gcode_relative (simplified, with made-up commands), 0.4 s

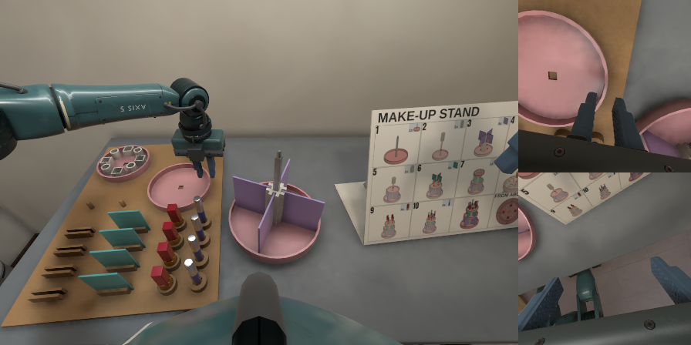R 302 -351 320, -1 -1 -100, -16 -99 1, 110. L 539 138 74, 0 0 -100, -3 -100 0, 21. Base. Camera 111 0 499, 71 0 -70, 0 -100 0

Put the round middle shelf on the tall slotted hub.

T2 G91 G1 X-0.1 Y0.1 Z-6.7
